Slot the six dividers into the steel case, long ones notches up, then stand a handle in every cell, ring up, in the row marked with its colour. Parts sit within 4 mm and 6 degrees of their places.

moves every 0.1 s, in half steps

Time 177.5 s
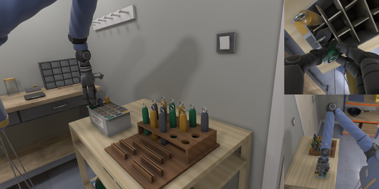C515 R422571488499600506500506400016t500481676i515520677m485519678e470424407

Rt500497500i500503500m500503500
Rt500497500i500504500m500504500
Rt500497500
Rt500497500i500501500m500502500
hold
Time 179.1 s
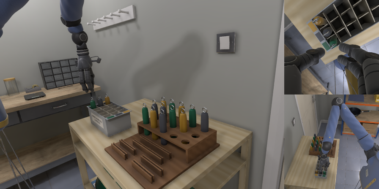C515 R424547487500600507500507400030t500473676i515526678m485525678e463412393

R560462461e501514409
R578486448e508534402
R585500440e509542404
R587506439e510546409
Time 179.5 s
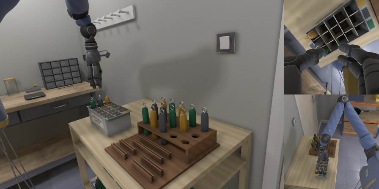C515 R440543477499600507500507400030t500473676i515526678m485525678e464418372

R585508440e507548415
R584508442e503548419
R587510442e503552422
R587508442500502497500
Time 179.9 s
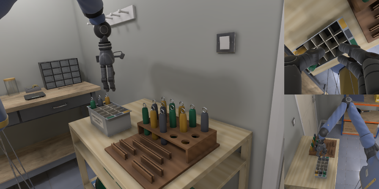C515 R459545464498600507500507400030t500473676i515526678m485525678e464428354

R587510439
R587508439e485518447
R588508440e484512454
R588506440e484508459
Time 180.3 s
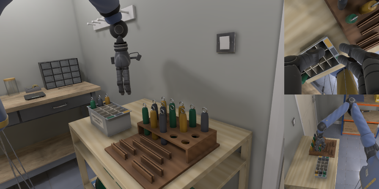C515 R478548450498600508499508400030t500473676i515526678m485525678e462434340

R588508440e485504464
R589506439e489510468
R588508440
R588510440
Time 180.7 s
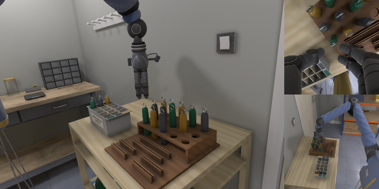C515 R498550437498600508499508400030t500473676i515526678m485525678e459437333

R588508440e491494489
R588506440500502494500e490488493
R588504440
R585506440500500497500
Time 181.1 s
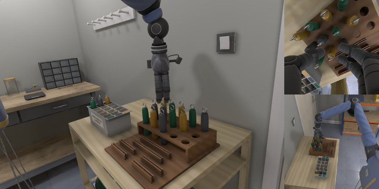C515 R517553424499600508499508400030t500473676i515526678m485525678e457437330

R581506445
R564504456
R545502468
R521498484
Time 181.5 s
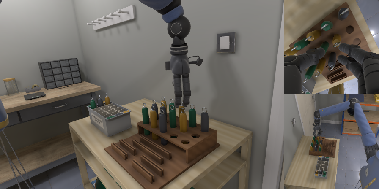C515 R532555414499600509499509400030t500473676i515526678m485525678e458437331

hold
hold
hold
R499512499
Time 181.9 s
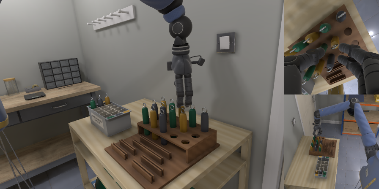C515 R533555414500600508499508400030t500473676i515526678m485525678e458437331

R500528497
R500538497e514528503
R499542499
R497542500
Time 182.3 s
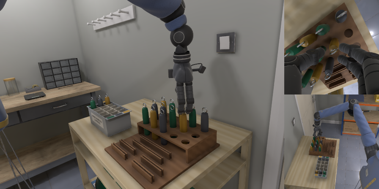C515 R533563413500600508499508400030t500473676i515526678m485525678e460441332

R497538500t500504500i500495500m500496500
R497528500i500494500m500495500
R496520499t500504500m500495500
R494508500t500504500i500494500m500495500
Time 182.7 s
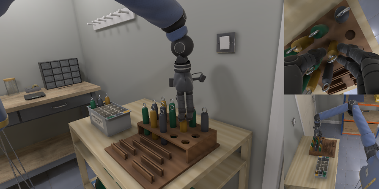C515 R533570413500600508499508400022t500477676i515521678m485521678e462444333

Rt500504500i500494500m500495500
R497496500t500499500i500494500m500495500
Rt500503499i500497499m500497499
Rt500510496i500493496m500494497
